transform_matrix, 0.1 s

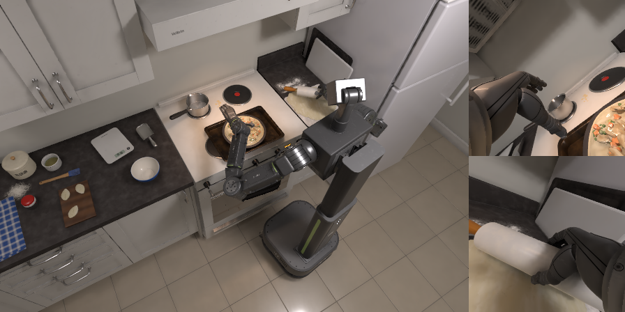R 475 -422 74, 44 -3 -90, 56 -77 31, 57, tips 12 3 104, 18 72 106, 2 72 105, -11 70 102, -23 79 90. L 569 205 194, 60 -13 -79, -77 17 -62, 81, tips 13 10 103, 18 -89 104, 3 -89 105, -11 -90 102, -24 -88 86. Base. Camera -381 882 1465, 46 -35 -82, -60 -80 0
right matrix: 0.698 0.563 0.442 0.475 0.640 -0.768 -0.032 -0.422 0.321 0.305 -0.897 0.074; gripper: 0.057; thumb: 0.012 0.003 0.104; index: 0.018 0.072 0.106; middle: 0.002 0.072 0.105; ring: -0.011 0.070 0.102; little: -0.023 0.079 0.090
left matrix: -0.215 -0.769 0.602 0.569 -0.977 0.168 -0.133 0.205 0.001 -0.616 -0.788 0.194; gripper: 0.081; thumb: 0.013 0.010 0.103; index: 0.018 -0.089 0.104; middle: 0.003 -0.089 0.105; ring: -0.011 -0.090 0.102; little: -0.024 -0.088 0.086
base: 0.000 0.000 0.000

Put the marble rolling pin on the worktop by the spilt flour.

right matrix: 0.696 0.563 0.446 0.473 0.641 -0.767 -0.032 -0.421 0.324 0.308 -0.894 0.081; gripper: 0.042; thumb: 0.018 0.056 0.086; index: 0.017 0.044 0.100; middle: 0.003 0.057 0.102; ring: -0.010 0.063 0.102; little: -0.023 0.077 0.091
left matrix: -0.215 -0.769 0.603 0.567 -0.977 0.167 -0.135 0.206 0.003 -0.618 -0.787 0.194
